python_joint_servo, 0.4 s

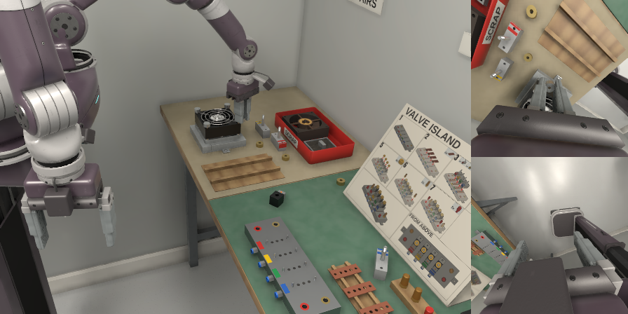R joints 45 12 4 148 1 16 41, 218 -344 299, 0 0 -100, -100 -6 0, 94. L joints 24 48 45 48 1 39 112, 493 380 126, 0 -1 -100, -69 -73 0, 18. Torso joints 912. Base. Camera 452 -876 799, 2 84 -55, 100 0 2
right.servo_j([0.784, 0.214, 0.068, 2.581, 0.011, 0.273, 0.712])
right.gripper.move(0.094)
left.servo_j([0.421, 0.834, 0.791, 0.836, 0.014, 0.678, 1.954])
left.gripper.move(0.018)
torso.move(0.912)
base.move(0.000, 0.000, 0.000)

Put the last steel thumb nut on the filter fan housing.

right.servo_j([0.783, 0.214, 0.067, 2.581, 0.010, 0.275, 0.713])
left.servo_j([0.503, 0.888, 0.758, 0.789, 0.002, 0.701, 2.748])
left.gripper.move(0.000)
